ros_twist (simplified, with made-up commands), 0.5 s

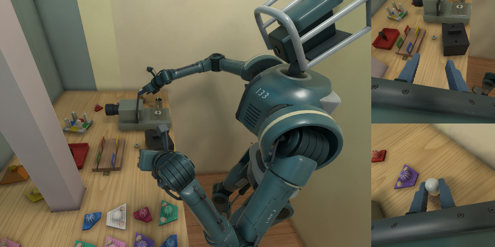R 651 -385 994, 75 -20 -63, -25 -97 1, 22. L 430 202 1114, 45 -71 -54, -89 -35 -28, 50. Base. Camera 310 608 1547, 5 -80 -60, -99 -12 7

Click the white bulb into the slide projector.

right_twist: {linear: {x: -0.090, y: 0.111, z: 0.159}, angular: {x: 0.00, y: 0.00, z: 0.20}}
right_gripper: {position: 0.011}
left_twist: {linear: {x: 0.000, y: 0.000, z: 0.000}, angular: {x: 0.00, y: 0.00, z: 0.00}}
left_gripper: {position: 0.050}
cmd_vel: {linear: {x: 0.000, y: 0.000}, angular: {z: 0.000}}
